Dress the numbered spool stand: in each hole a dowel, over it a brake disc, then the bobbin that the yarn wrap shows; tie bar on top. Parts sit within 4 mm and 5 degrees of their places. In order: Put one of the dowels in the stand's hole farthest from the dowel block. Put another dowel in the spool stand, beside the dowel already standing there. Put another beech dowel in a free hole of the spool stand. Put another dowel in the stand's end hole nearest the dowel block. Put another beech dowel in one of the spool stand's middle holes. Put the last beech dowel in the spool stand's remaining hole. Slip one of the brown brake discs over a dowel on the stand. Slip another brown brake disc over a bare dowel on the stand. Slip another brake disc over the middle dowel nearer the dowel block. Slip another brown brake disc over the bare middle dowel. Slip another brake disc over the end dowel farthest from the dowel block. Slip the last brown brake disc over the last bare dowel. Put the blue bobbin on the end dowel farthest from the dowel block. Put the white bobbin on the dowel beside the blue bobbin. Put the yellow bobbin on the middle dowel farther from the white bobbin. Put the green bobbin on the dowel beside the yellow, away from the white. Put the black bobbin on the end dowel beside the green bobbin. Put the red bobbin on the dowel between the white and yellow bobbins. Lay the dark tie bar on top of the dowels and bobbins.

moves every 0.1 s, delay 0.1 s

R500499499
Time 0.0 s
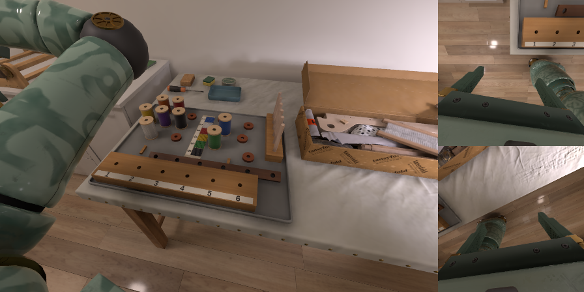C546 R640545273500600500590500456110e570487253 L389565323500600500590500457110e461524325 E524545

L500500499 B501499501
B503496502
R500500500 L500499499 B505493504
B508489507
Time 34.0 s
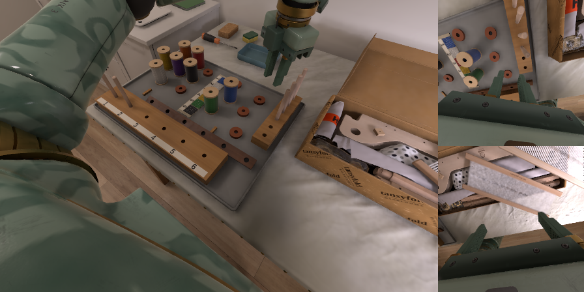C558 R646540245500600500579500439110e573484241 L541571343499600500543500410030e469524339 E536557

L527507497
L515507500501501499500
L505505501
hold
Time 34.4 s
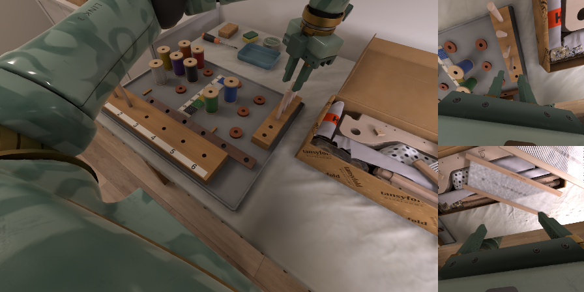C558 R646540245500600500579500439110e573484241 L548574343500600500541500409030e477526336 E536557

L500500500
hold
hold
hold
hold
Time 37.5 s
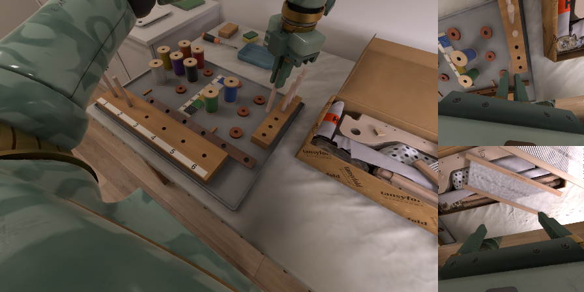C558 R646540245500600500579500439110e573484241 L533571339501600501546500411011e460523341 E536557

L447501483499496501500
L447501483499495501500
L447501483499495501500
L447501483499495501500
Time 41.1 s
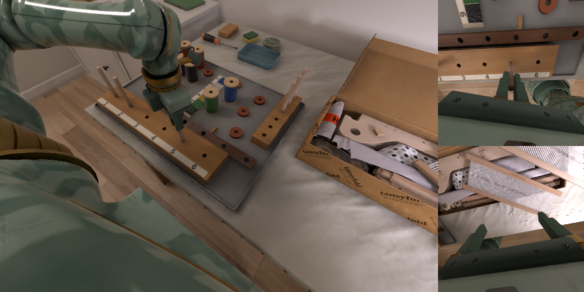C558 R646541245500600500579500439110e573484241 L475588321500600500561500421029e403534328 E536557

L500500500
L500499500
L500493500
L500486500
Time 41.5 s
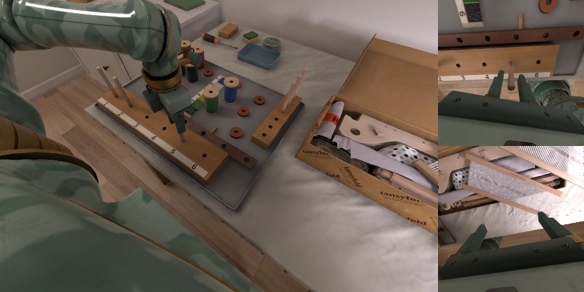C558 R646541245500600500579500439110e573484241 L475588321500600500561500421030e403533328 E536557

L501475500
L504468501
L514470506500501500500
L525478510500502500500
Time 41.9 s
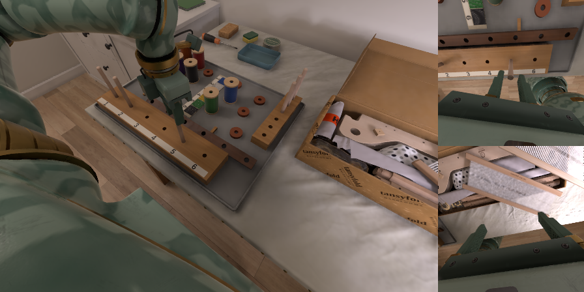C557 R646541245500600500579500439110e573484241 L477577322500600500561500420030e407529330 E536557

L537487515500503501500
L546495518500504501500
L550499519500504500500
L550499519501504499500
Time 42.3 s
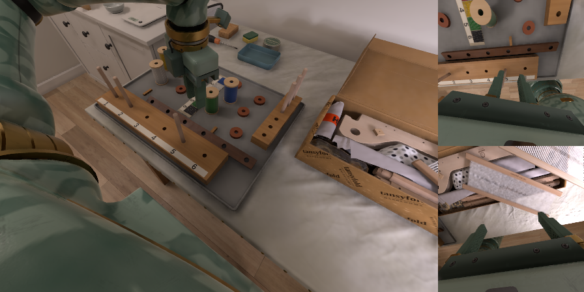C558 R646541245500600500579500439110e573484241 L494572328499600499557500418030e426524338 E536557

L551499520501504499500
L551499520500504499500
L551499520501505499500
L552499520501505499500
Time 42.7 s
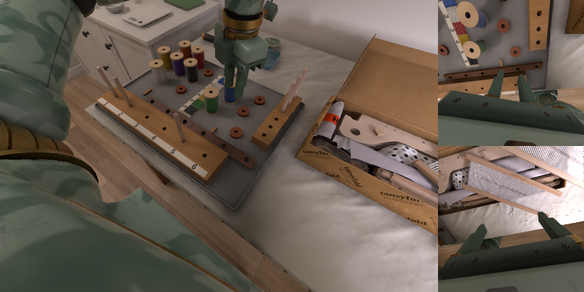C558 R646541245500600500579500439110e573484241 L516571337499600499551500414030e448523342 E536557

L551500520501504499500
L551500520501504499500
L549500519501504499500
L547500518501504499500
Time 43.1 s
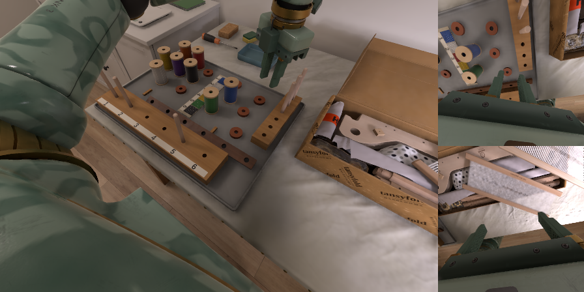C558 R646541245500600500579500439110e573484241 L538571345499600499546500411030e470525339 E536557

L538504516501503499500
L528507512501502499500
L515507507501502499500
L506506503
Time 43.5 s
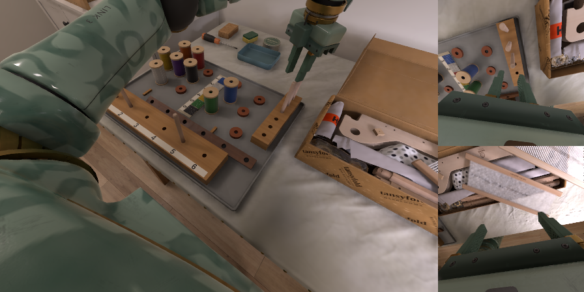C558 R646541245500600500579500439110e573484241 L553573350500600499542499409030e484527333 E536557

hold
L500501500
hold
hold
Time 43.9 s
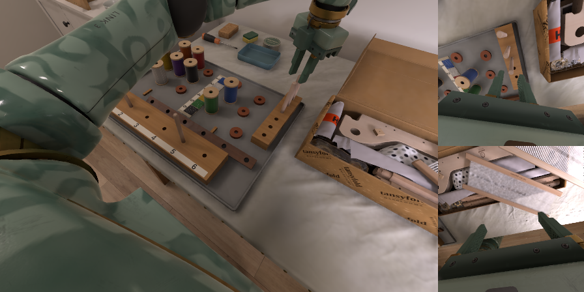C558 R646541245500600500579500439110e573484241 L554575351500600500541500409030e485528333 E536557

hold
L499503500
L500508500
L500516500
L500522500
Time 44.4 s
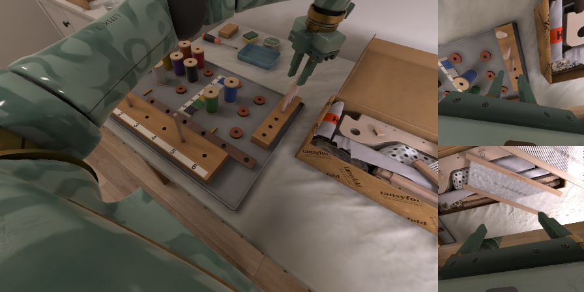C558 R646541245500600500579500439110e573484241 L555579351500600500541500409030e485531333 E536557

L499523500
L499521499
L499516499
L500509500
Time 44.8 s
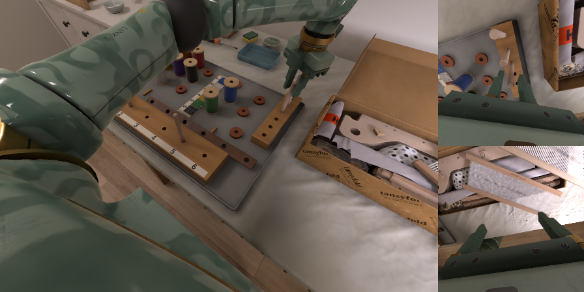C558 R646541245500600500579500439110e573484241 L554588351500600500541500409030e484536334 E536557

L500504500
hold
hold
L499499499500500500470
hold
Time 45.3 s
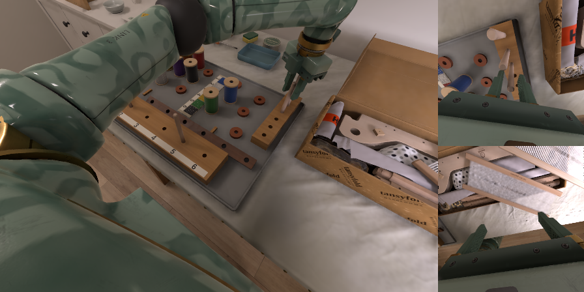C558 R646541245500600500579500439110e573484241 L555589351500600500541500409029e484537334 E536557

hold
hold
L500496500
L500491500
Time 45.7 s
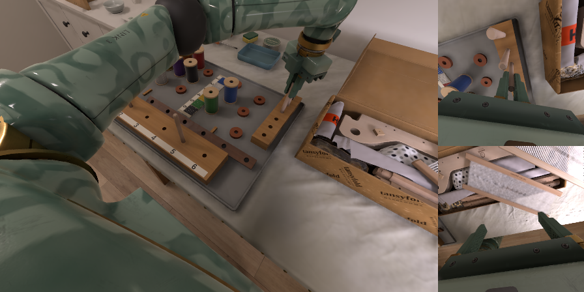C558 R646541245500600500579500439110e573484241 L554589351500600500541500409011e484536334 E536557

L499481500
L499470500
L495466497501499500500
L488469491
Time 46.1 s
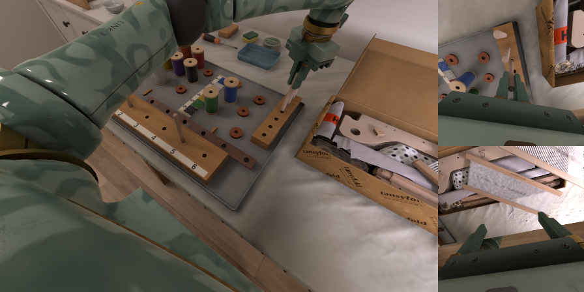C558 R646541245500600500579500439110e573484241 L554578351500600500542500409011e483530334 E536557

L477478485500498501500
L467489478499496501500
L460496473499495500500
L456499470499495500500
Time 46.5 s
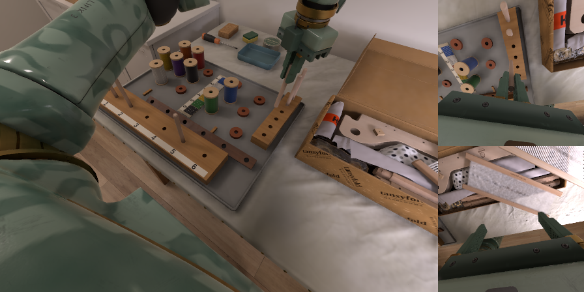C558 R646541245500600500579500439110e573484241 L541571343501600501546501411011e469524339 E536557

L454501468499496501500
L455501469499496501500
L455501469499495501500
L455500469499495500500
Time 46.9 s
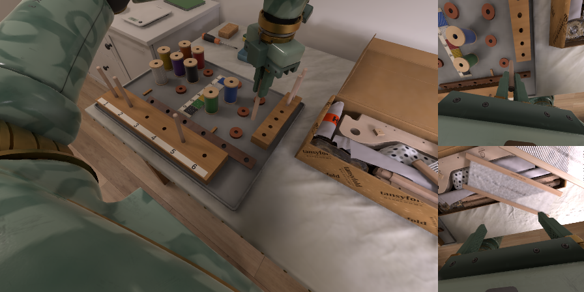C558 R646541245500600500579500439110e573484241 L522572330500600501552501415011e450522341 E536557

L455500469499495500500
L454501468499495501500
L457502470499496501500e466502495
L460503472499496501500
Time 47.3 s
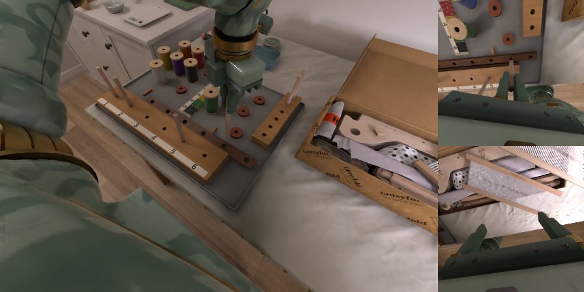C557 R646541245500600500579500439110e573484241 L502572317501600501558501418011e434521340 E536557

L468506477499497501500
L477509483499498500500
L486510490
L493508495
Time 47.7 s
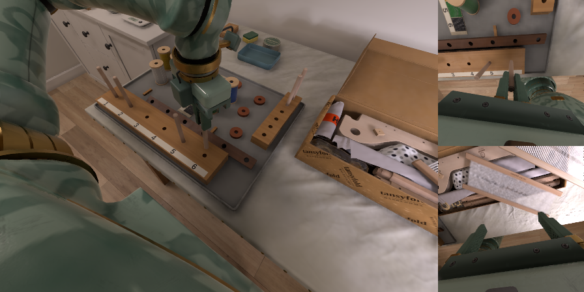C557 R646541245500600500579500439110e573484241 L492576310500600500561500420011e425523338 E536557

L498505498
hold
L500500500500499500500
hold
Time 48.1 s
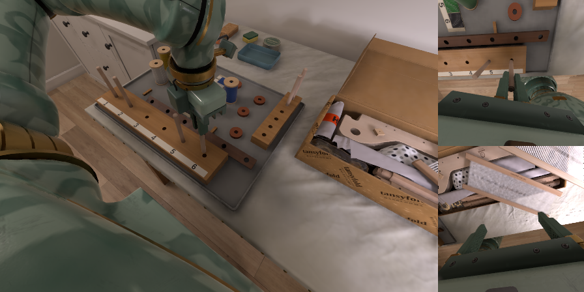C558 R646541245500600500579500439110e573484241 L491577310500600500561500421011e425523338 E536557

hold
hold
L500503498
L500507497
L499509498
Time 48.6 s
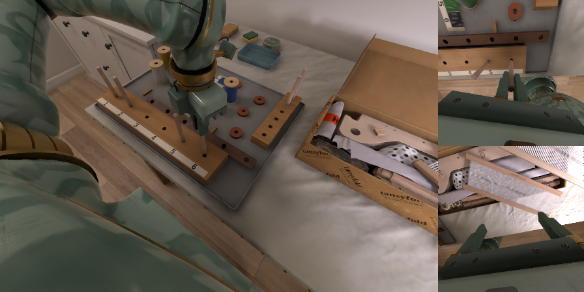C558 R646541245500600500579500439110e573484241 L492579309500600500561500421011e425524338 E536557

L499510499
L500510499
L500507499
L500504499
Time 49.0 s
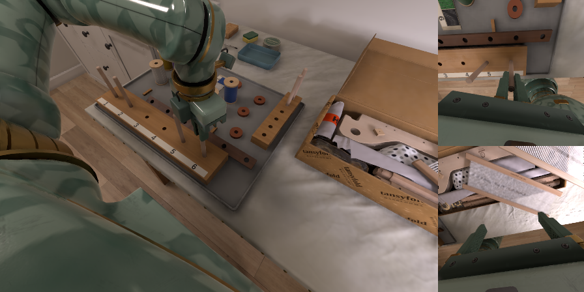C558 R646541245500600500579500439110e573484241 L491583309500600500561500421011e426527339 E536557

hold
hold
L499499500
hold
L500502500
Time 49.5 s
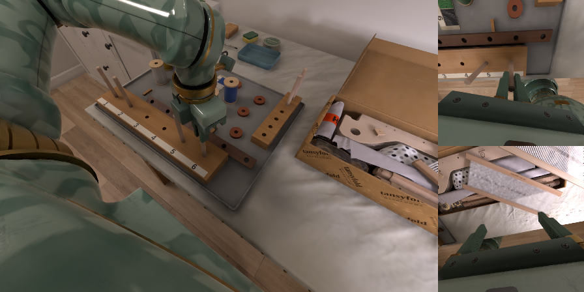C558 R646541245500600500579500439110e573484241 L491583309500600500561500421011e425527339 E536557

L500505499
L500508499
L499510499
L499508499
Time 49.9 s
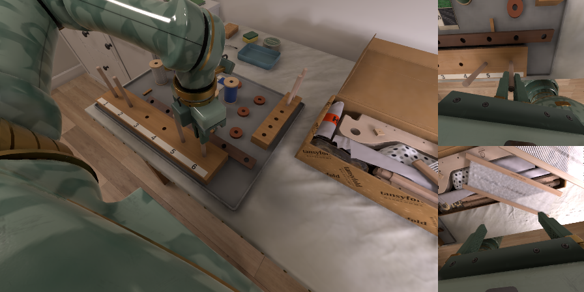C558 R646541245500600500579500439110e573484241 L491586309500600500561500421011e426529339 E536557

L500505499500500500519
L500502500
hold
hold
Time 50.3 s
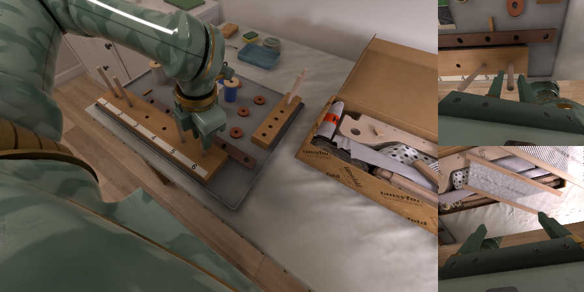C558 R646541245500600500579500439110e573484241 L491588309500600500561500421030e426530339 E536557

L500498499
L500493499
L500486500
L501476501
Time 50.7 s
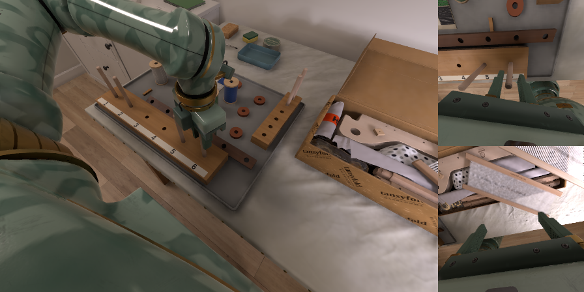C558 R646541245500600500579500439110e573484241 L491586309500600500561500421030e426528339 E536557

L503468503500501500500
L510470511500502500500
L519477520500502501500
L528488530500503501500
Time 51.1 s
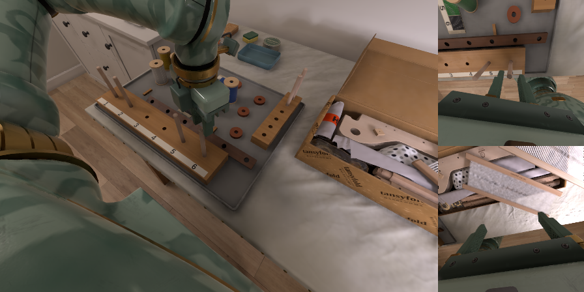C557 R646540245500600500579500439110e573484241 L495574313500600500560500420030e429521339 E536557

L534496536500505500500
L537499539500505500500
L538499540501505500500
L539499540501505499500
